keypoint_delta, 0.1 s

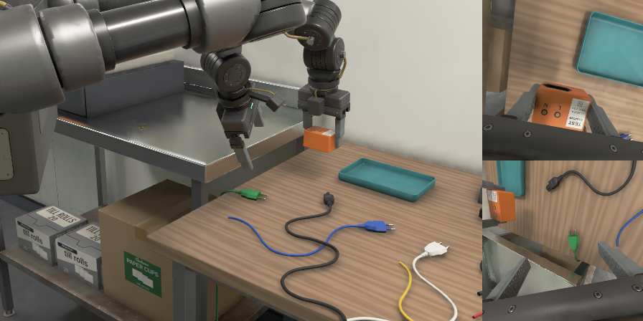R 37 395 1087, 28 86 44, -20 49 -85, 110. L 207 432 1238, 10 99 14, 79 1 -61, 70. Base. Camera 547, 1 37 93, 100 -3 0

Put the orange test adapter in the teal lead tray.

R502500497501500499499500499 L498500502492500506508500494 B500500495
